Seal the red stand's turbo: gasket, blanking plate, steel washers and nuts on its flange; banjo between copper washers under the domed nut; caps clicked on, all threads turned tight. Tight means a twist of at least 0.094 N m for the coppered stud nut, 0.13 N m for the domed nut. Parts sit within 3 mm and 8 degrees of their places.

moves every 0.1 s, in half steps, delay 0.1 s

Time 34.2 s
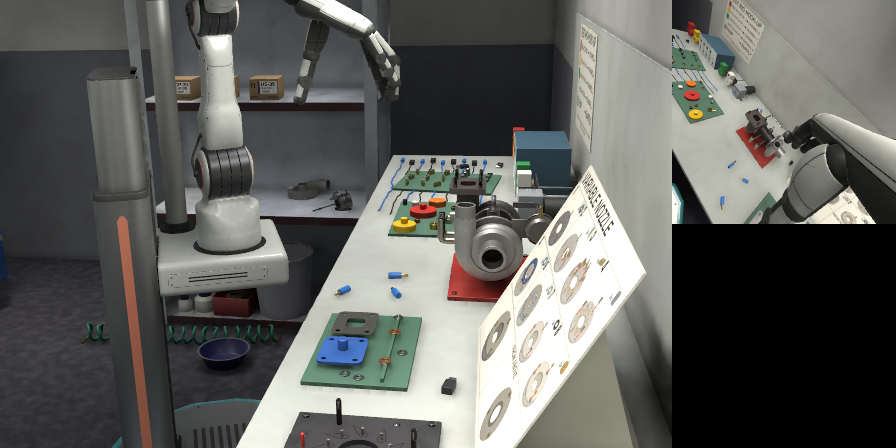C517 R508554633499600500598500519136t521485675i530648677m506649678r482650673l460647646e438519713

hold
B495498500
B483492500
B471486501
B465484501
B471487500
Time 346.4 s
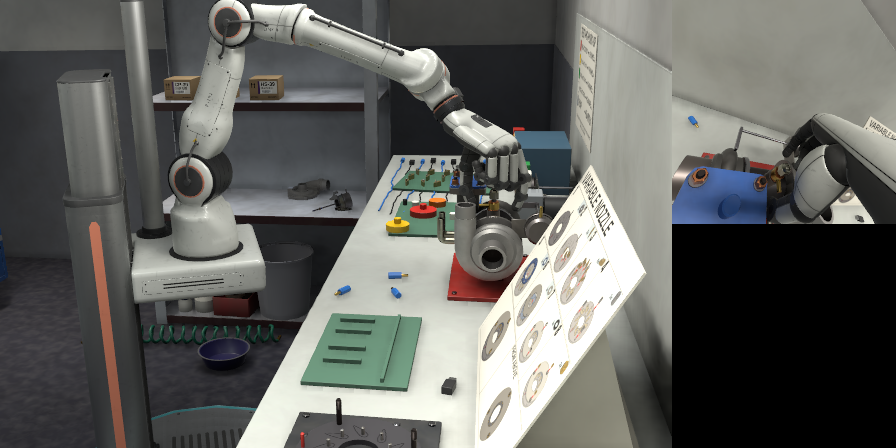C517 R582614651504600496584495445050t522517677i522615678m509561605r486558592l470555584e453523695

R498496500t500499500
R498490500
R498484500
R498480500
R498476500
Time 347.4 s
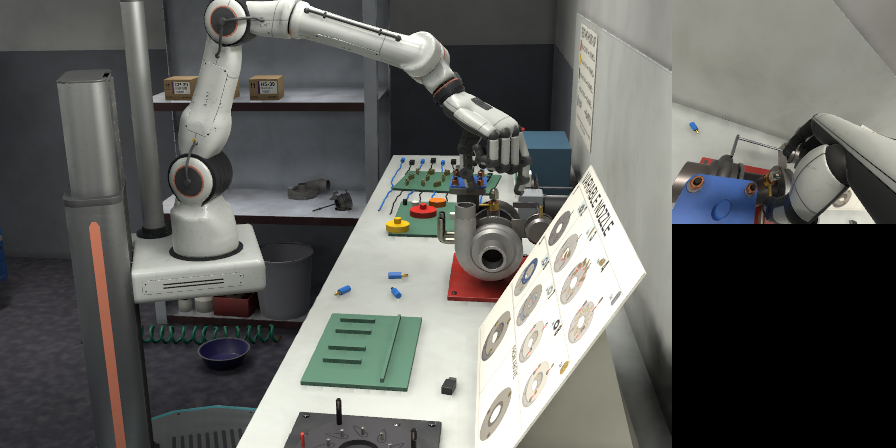C517 R582605651505600496585494448052t521516676i522617678m509561605r486557594l469555585e450523696

R496472498500484500500
R494474502500484498500
R488476506500482498500
R482482508500482498500
R476488512500482498500
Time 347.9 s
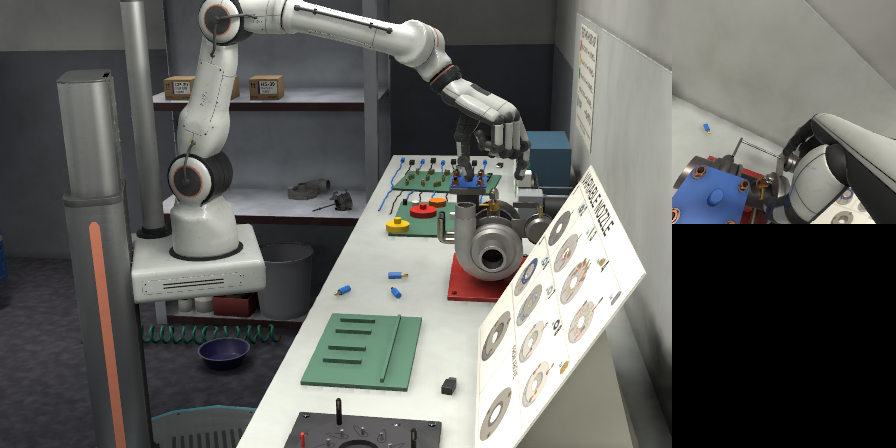C517 R581598652506600496593493463052t521516676i522617678m509561605r486557594l469555585e447522696

R474494514500482498500
R474498514502482498500
R474500512502484500500
R474500512500484500500
R474502512500482498500
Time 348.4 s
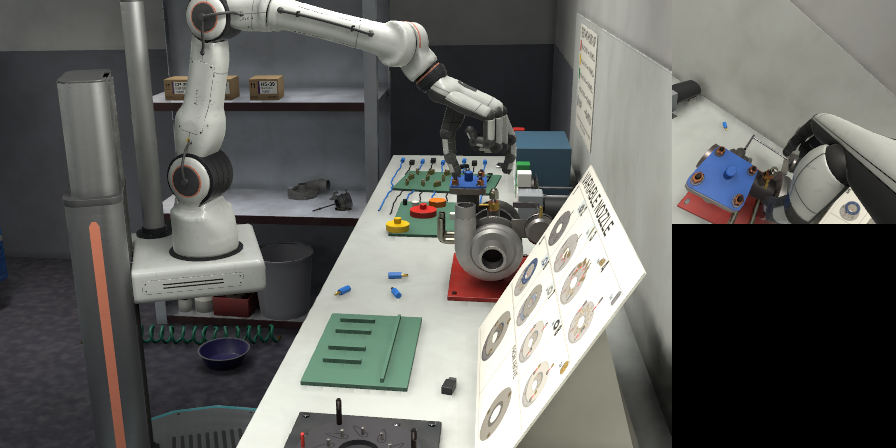C517 R575597655508600497597492479052t521516676i522617678m509561605r486557594l469555585e441520697

R476506512502482500500
R482512510502484500500
R488520506502484500500
R494524502502486498500
R496528500500490498500
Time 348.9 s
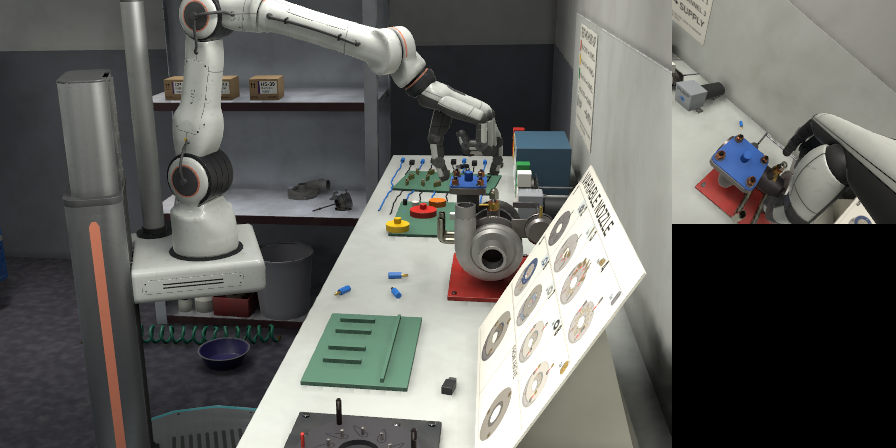C517 R570600658509600499599491495052t521516676i522617678m509561605r486557594l469555585e438520698

R498530500500496500500
R498526500
R498522500
R498516500
R498510500
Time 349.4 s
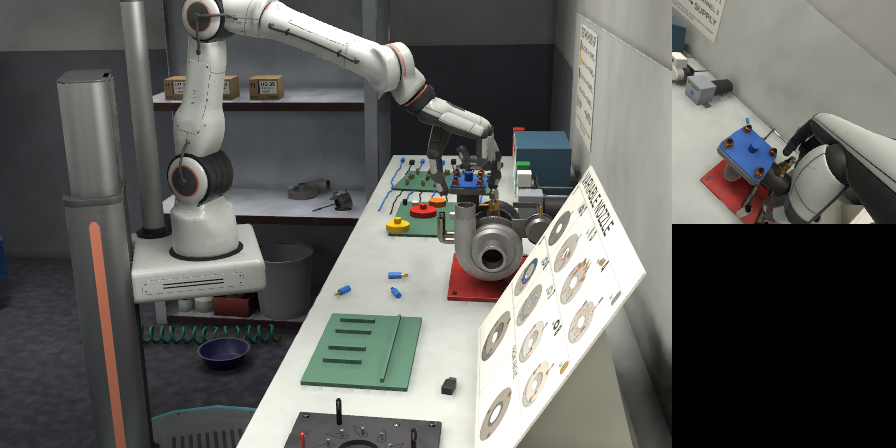C517 R569608658510600500600490499052t521516676i522617678m509561605r486557594l469555585e440520697

R500508496
R506504484
R510500476
R510498476
R506498476i498500500
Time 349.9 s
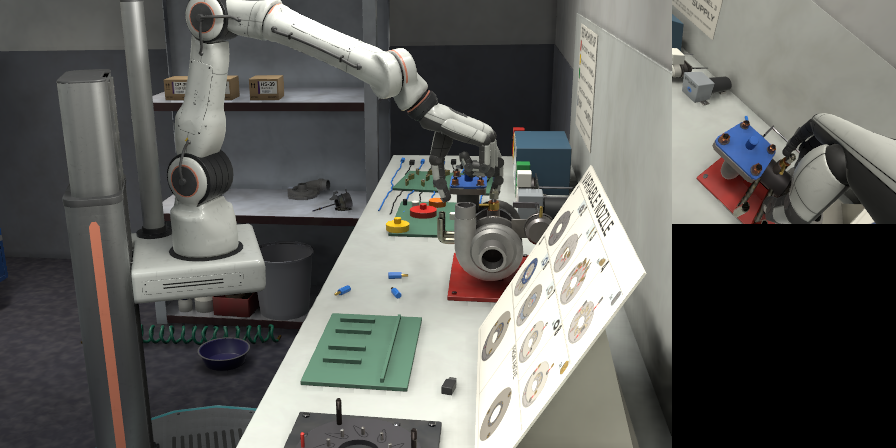C517 R571609656510600500600490500052t521516676i523617678m509561605r486557594l469555585e442521695

R500498476
R492498478
R484498482i499494500
R478498490i499492500
R476498498i500491500
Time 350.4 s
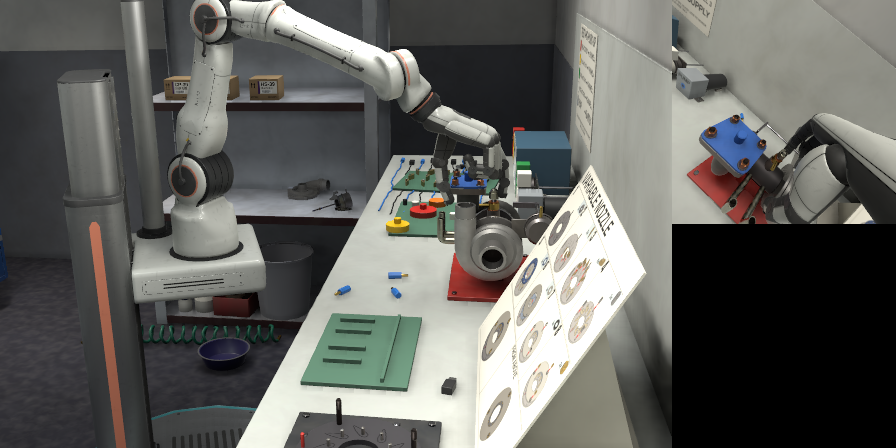C517 R571609650510600500600490499055t521516676i520623678m509561605r486557594l469555585e444521693

R476498508i501490500
R480500516i503491500
R486500524i503494500
R496500526i503499500
R504500526i503503500
